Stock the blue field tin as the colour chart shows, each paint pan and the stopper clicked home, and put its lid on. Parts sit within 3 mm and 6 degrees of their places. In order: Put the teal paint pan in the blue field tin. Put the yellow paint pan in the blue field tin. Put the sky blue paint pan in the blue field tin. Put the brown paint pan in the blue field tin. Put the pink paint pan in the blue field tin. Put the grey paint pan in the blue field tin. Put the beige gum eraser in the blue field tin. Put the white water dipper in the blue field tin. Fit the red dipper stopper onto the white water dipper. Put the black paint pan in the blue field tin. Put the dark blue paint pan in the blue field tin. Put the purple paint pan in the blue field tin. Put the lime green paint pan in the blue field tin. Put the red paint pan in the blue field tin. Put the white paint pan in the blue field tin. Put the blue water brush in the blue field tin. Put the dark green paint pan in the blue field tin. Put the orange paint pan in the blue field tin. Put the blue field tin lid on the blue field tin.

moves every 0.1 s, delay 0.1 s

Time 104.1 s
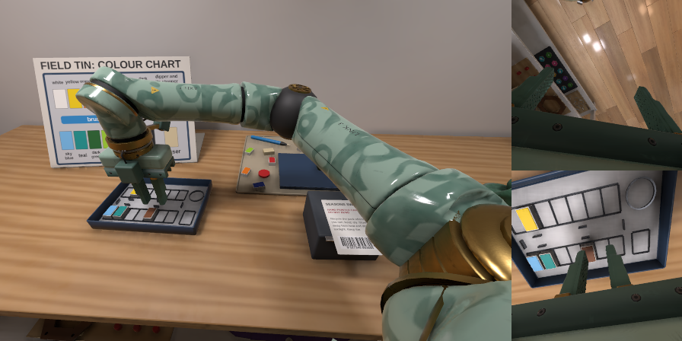C537 R452583331501600499600499498026e525535342 L418568202502600499431500427110e402531134 E454537

R544495529500491499500
R545496530500491499500
R545497530500491500500
R546498530501491500500
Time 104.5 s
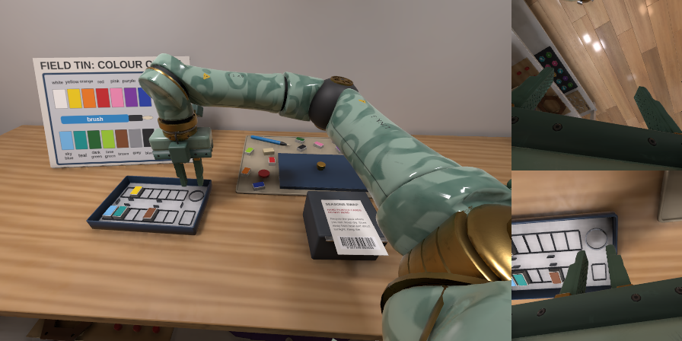C537 R470581344501600499599499511026e545534345 L418568202502600499431500427110e402531134 E454537

R546498530501491499500
R545499530500491499500
R545499530500491500500
R545499530500491500500
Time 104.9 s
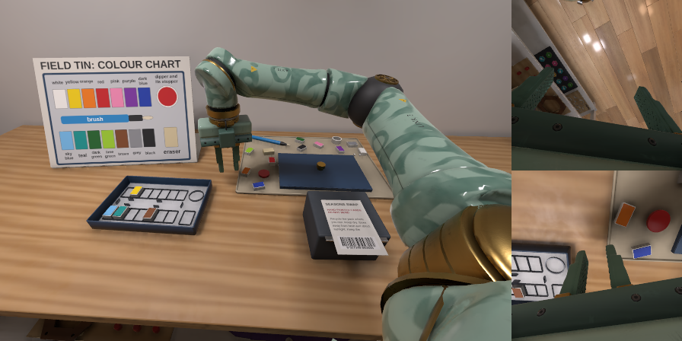C537 R490580357501600499597500525026e563534344 L418568202502600499431500427110e402531134 E454537

R545499530501491499500
R546500530501491499500
R546501530501491499500
R545501530500491499500
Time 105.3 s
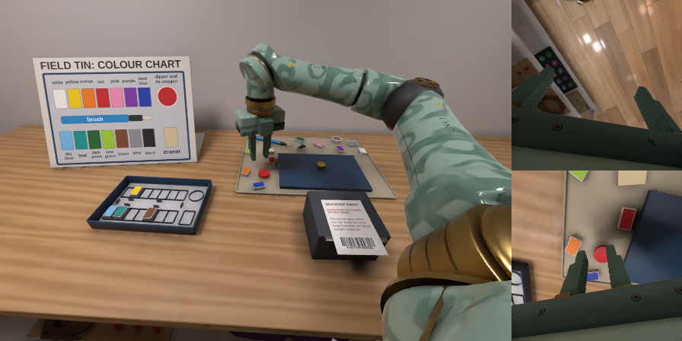C537 R509580370501600500592499538026e576535340 L418568202502600499431500427110e402531134 E454537

R544501530500491500500
R545501531501491500500
R545501531501491499500
R545502530501491499500
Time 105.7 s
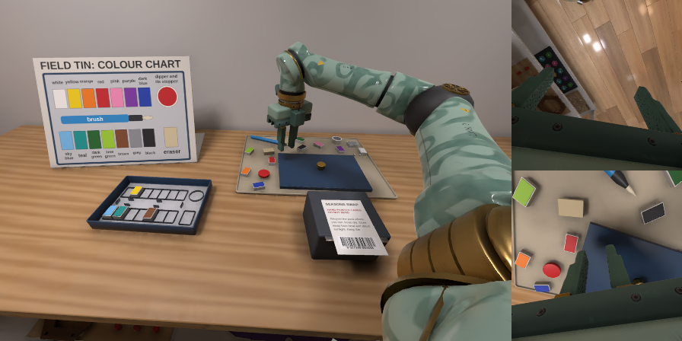C537 R529581384501600499586500550026e584536337 L418568202502600499431500427110e402531134 E454537

R545503530501491500500
R543503529501492500500
R540504527501492499500
R530505520501494499500
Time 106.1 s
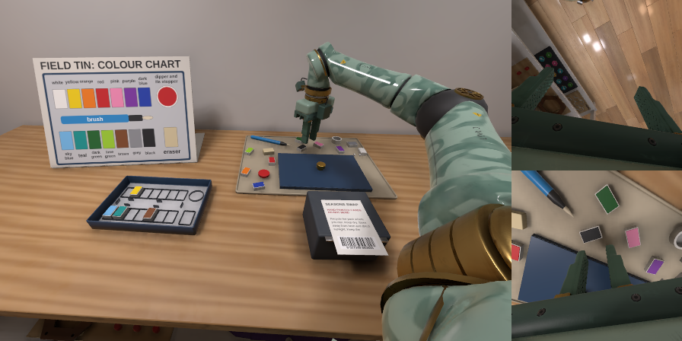C537 R548582396501600500579500561026e586537335 L418568202502600499431500427110e402531134 E454537

R519505513501496500500
R509503507
hold
R500499500500500499500
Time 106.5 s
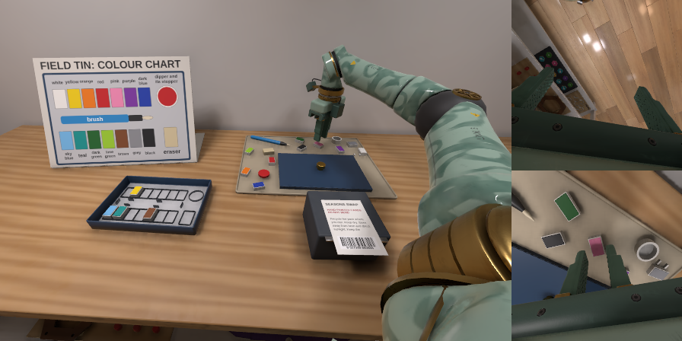C537 R555584401501600500576499565026e586537336 L418568202502600499431500427110e402531134 E454537

hold
hold
R499507500
R499514499501499500500
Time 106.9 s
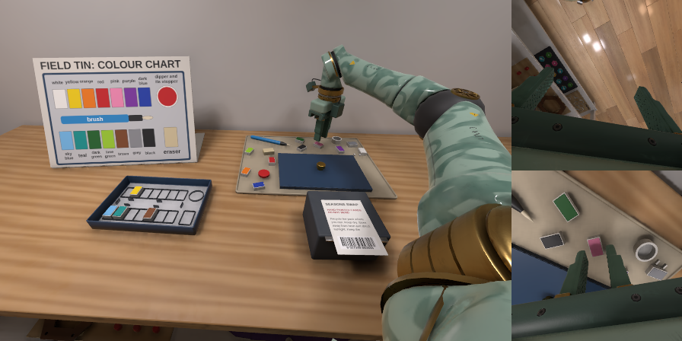C537 R555584401501600500576499565026e585537336 L418568202502600499431500427110e402531134 E454537

R500515499
R501510499
R500505500
R500501500
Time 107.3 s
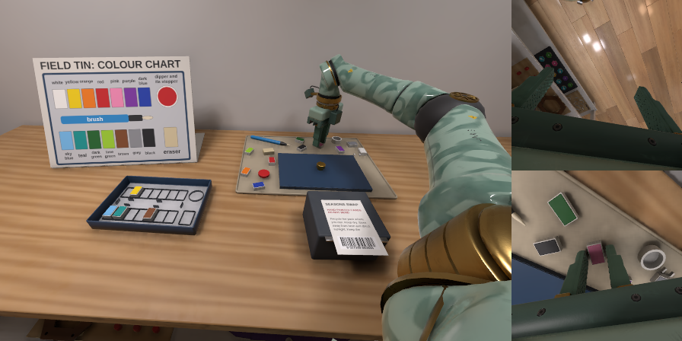C537 R555590401501600501575498566026e586539335 L418568202502600499431500427110e402531134 E454537

hold
R500499499500500500474
hold
hold
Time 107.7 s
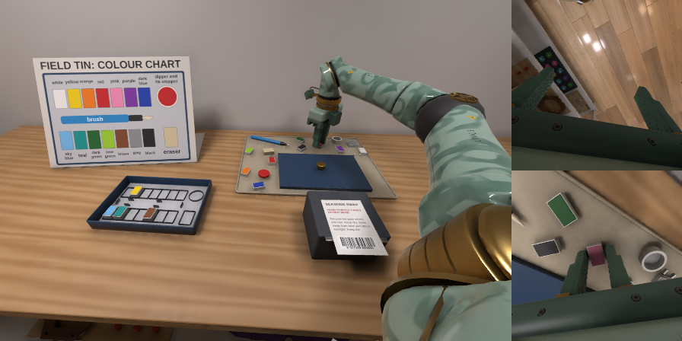C537 R555590401501600501575498566018e586539335 L418568202502600499431500427110e402531134 E454537

hold
R501498500
R501491500
R499484499500501501500
R491482495500503500500
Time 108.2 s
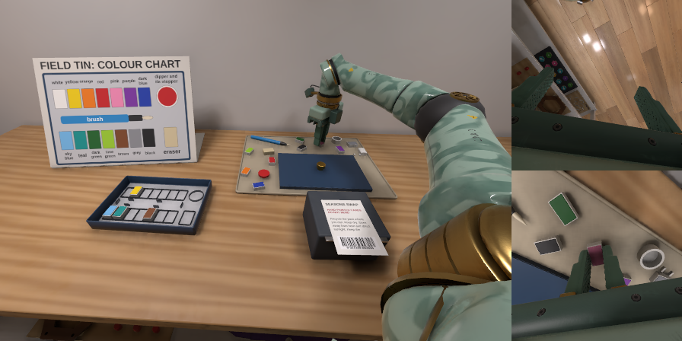C537 R555587401501600501576499565018e586538335 L418568202502600499431500427110e402531134 E454537

R482485490500504500500
R470488484500506500500
R460490478500508500500e494494504
R454491475499509500500e491493504
